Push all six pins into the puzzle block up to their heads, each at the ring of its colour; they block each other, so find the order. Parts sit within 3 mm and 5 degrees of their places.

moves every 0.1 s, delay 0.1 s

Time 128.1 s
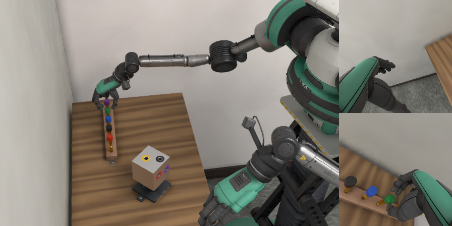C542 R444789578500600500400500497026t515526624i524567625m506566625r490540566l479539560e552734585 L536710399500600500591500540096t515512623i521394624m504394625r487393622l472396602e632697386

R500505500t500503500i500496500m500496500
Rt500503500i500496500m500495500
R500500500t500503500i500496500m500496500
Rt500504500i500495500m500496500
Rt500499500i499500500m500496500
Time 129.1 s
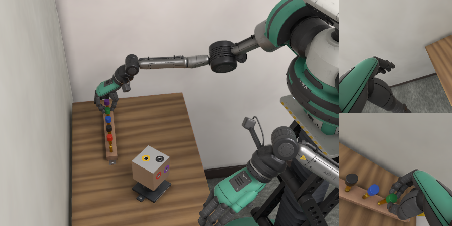C542 R444790578500600500400500497014t515531624i524561625m506559625r490540564l479539558e551734584 L536710399500600500591500540096t515512623i521394624m504394625r487393622l472396602e632697386

R500498500t502514496i498492498m500494498r500500497l501501497
R500495500r500500497
R500490500i498491497r500500497l500500498
R501485500r500500497l500500498
R501480500
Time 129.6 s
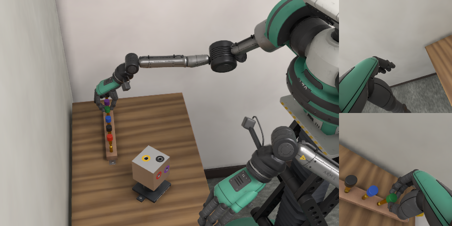C542 R444787578500600500400500497014t515531624i524561625m506558625r490540560l479540554e552734585 L536710399500600500591500540096t515512623i521394624m504394625r487393622l472396602e632697386

R501477500r500501498l500501498
R503478501498502499500t502516495i498491497m499494497r500501498l500501498
R507482502495504499500t502518494i498490496m499493496
R512487503491507498500t503519493i498489496r500501499l500501498
R516491503487509497500t503519494
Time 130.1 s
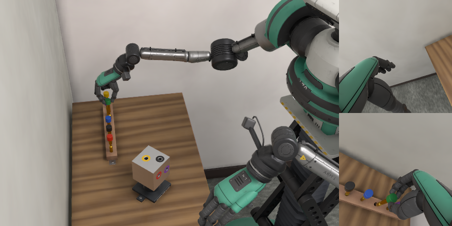C542 R446777578501600494400501502013t515531624i524561625m505558624r490541557l478541552e554734589 L536710399500600500591500540096t515512623i521394624m504394625r487393622l472396602e632697386

R519494502485511496500r499502499
R521497500484512496500
R522499496484513495500
R522501494484512495500
R522503491484512496500
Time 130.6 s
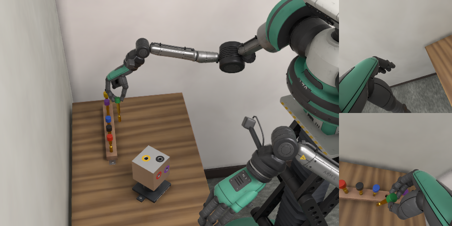C542 R457776577503594467403511521013t515532624i524561625m505558624r490543556l478542551e563740591 L536710399500600500591500540096t515512623i521394624m504394625r487393622l472396602e632697386

R523505491484512496500
R524506489484512496500
R525506488484512496500
R525507487484512496500
R525508486483512496500
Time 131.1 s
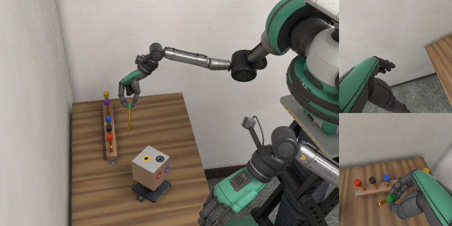C542 R469779570498581442410525537013t515532624i524561625m505558624r490543556l478542551e575748588 L536710399500600500591500540096t515512623i521394624m504394625r487393622l472396602e632697386

R525509485483512496500
R525509484484512496500
R524509484484512496500
R525510484484512496500
R525510484484512496500e532507493
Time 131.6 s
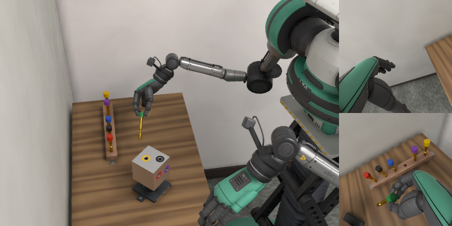C542 R481783561488562422422542546013t515532624i524561625m505558624r490543556l478542551e590755579 L536710399500600500591500540096t515512623i521394624m504394625r487393622l472396602e632697386

R525510483484512496500e534503504
R525511483484512496500e534500509
R524511483483512496500i498487496m501494498e533498508
R524510483483512496500e532496507
R523510483484512496500e530495507
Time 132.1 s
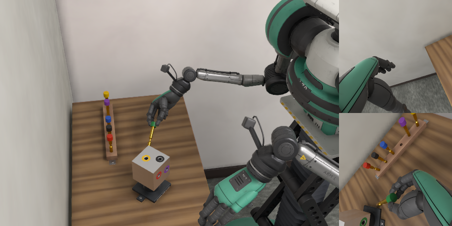C542 R492787552473540412435560547013t515532624i525561626m506558625r490543556l478542551e607755582 L536710400500600500591500540096t515512623i521394624m504394625r487393622l472396602e632697386

R523510484484512496500e529494507
R522510484484512496500e527493507
R521509485483512496500e524493506
R519508485483512497500e521492506
R517508486484512497500e518493506
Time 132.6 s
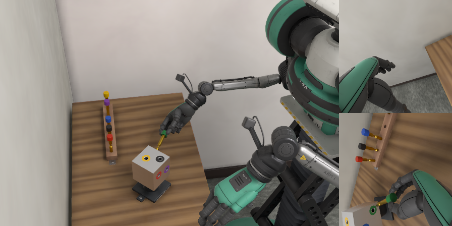C542 R502791544456517412449576540013t515532624i525561626m507558625r490543556l478542551e620752585 L536710399500600500591500540096t515512623i521394624m504394625r487393622l472396602e632697386

R516507487484512496500e515493507
R514507489486510496500e512494507
R511505492488508497500e508495506
R507503494492505499500e504496505
Re501498503
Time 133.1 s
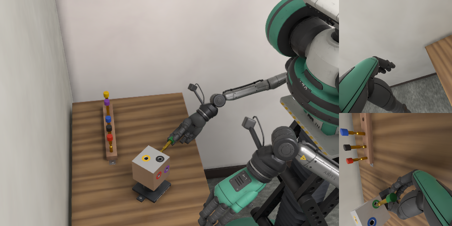C542 R508794539442500419459586529013t515532624i525561626m507558625r490543556l478542551e626749587 L536710399500600500591500540096t515512623i521394624m504394625r487393622l472396602e632697386

hold
hold
R499501499501501499500t504518494i496487495m499493497e500501497
R499502497501503499500e501502494
R498503495501503499500e501503491
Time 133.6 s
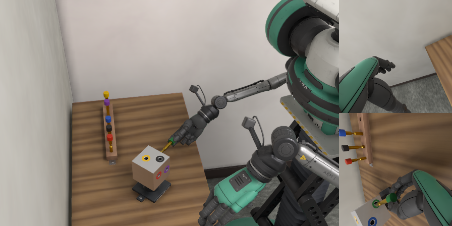C542 R508794539440501420460587530013t515532624i524561626m506558625r490543556l478542551e626749587 L536710399500600500591500540096t515512623i521394624m504394625r487393622l472396602e632697386

R497503493501503499500e500504490
R496502493e498504491
R496501493500502500500e497503493
R495500493e496503496
R494499492e494503498
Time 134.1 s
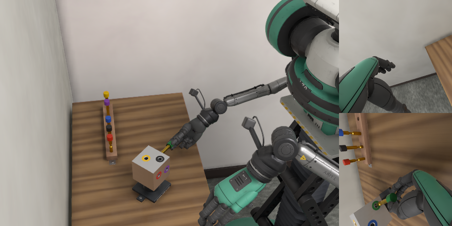C542 R506796535437502422462587532013t516532624i523561626m506557625r490543556l478542551e625751583 L536710399500600500591500540096t515512623i521394624m504394625r487393622l472396602e632697386

R493500490e491504499
R492500488e489504499
R489500485e486505497
R487499482e484505495
R486499480e483506493
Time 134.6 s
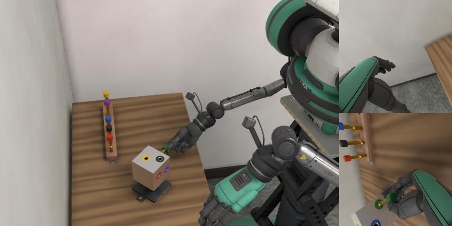C542 R502796529437502422462587532013t516532624i523561626m506557625r490543556l478542551e619753582 L536710400500600500592500540096t515512623i521394624m504394625r487393622l472396602e632697386

R486499479e483506492
R485499480e482506493
R486499481501500500500t502518494i498486495m500495498e483505493
R488500483e485504494
R490500486e487503494
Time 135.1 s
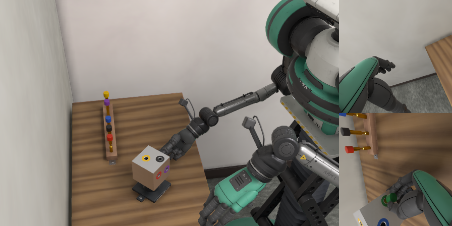C542 R495796520437502422462586533013t516532624i523561626m506557625r490543556l478542551e611755579 L536710400500600500591500540096t515512623i521394624m504394625r487393622l472396602e632697386

R492500488e490502495
R494500491e492502497
Re495501498
R497500496
hold
